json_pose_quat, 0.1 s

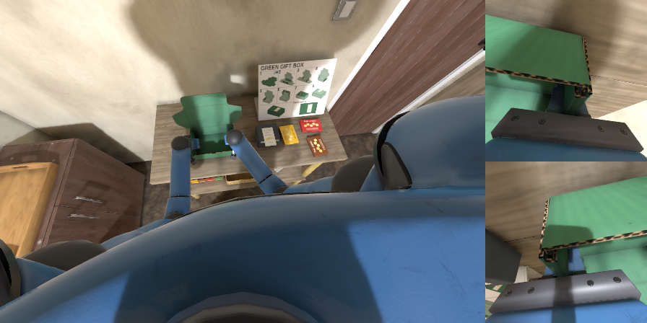R 550 -98 847, 49 -7 -87, 14 99 0, 13. L 580 125 846, 49 -7 -87, 13 99 -1, 13. Base. Head -16 67. Camera 86 -14 1635, 37 -11 -92, -28 -96 0
{"right": {"position": [0.550, -0.098, 0.847], "rotation": [0.255, 0.068, 0.964, -0.020], "gripper": 0.013}, "left": {"position": [0.580, 0.125, 0.846], "rotation": [0.254, 0.064, 0.965, -0.021], "gripper": 0.013}, "base": [0.000, 0.000, 0.000], "head": [-0.279, 1.170]}

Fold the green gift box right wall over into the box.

{"right": {"position": [0.550, -0.099, 0.847], "rotation": [0.255, 0.069, 0.964, -0.017], "gripper": 0.004}, "left": {"position": [0.580, 0.124, 0.846], "rotation": [0.254, 0.061, 0.965, -0.019], "gripper": 0.000}}
